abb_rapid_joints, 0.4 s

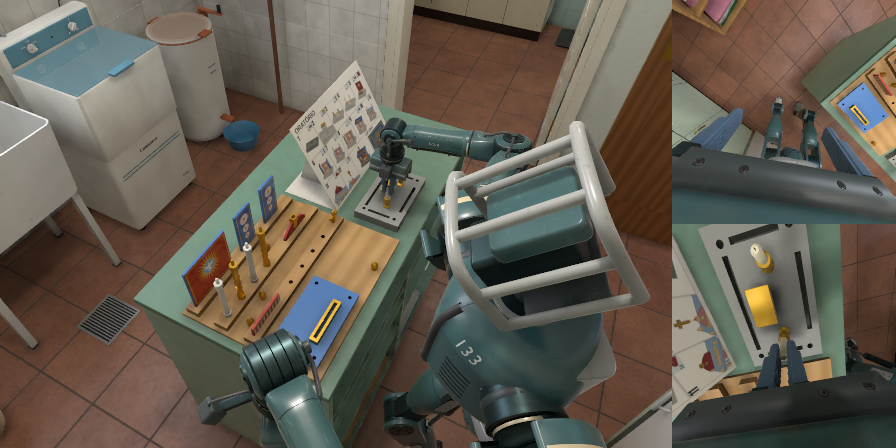R joints 101 129 -108 101 -99 82 -86, 130 -633 102, 0 -1 -100, -86 52 -1, 10. L joints 131 38 -102 103 -55 97 -116, 390 147 400, 0 0 -100, 0 -100 0, 110. Torso joints 437. Base. Camera 331 391 1108, -3 -66 -75, -100 5 -1
T_ROB_R: MoveAbsJ [101.4,129.1,-107.8,100.6,-99.1,82.5,-85.6], vmax, fine, tool0;
T_ROB_R: g_MoveTo 10.0;
T_ROB_L: MoveAbsJ [131.5,37.8,-101.6,102.7,-55.3,97.2,-116.1], vmax, fine, tool0;
T_ROB_L: g_MoveTo 110.0;
Set_torso [436.6];
Set_base [0.0,0.0,0.0];

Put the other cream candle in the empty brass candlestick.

T_ROB_R: MoveAbsJ [101.7,128.9,-110.5,100.0,-99.4,80.4,-85.6], vmax, fine, tool0;
T_ROB_R: g_MoveTo 0.0;
T_ROB_L: MoveAbsJ [131.6,37.7,-101.5,102.5,-55.2,97.3,-116.1], vmax, fine, tool0;
Set_torso [435.7];
